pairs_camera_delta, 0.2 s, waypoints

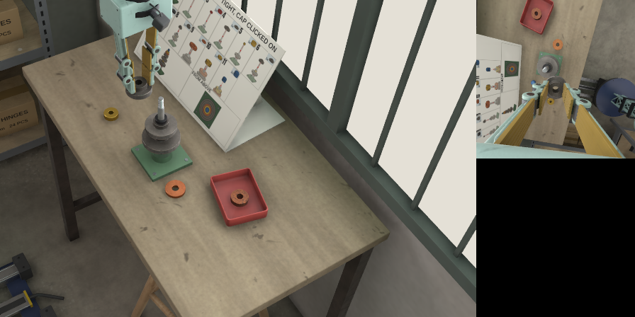R -213 -175 1549, -8 62 78, -79 43 -43, 34. Camera 1379, 7 -62 -78

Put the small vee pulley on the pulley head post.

position x=+39 y=+4 z=-5 rotation rx=+0.0 ry=+0.5 rz=-0.4 grip=-34
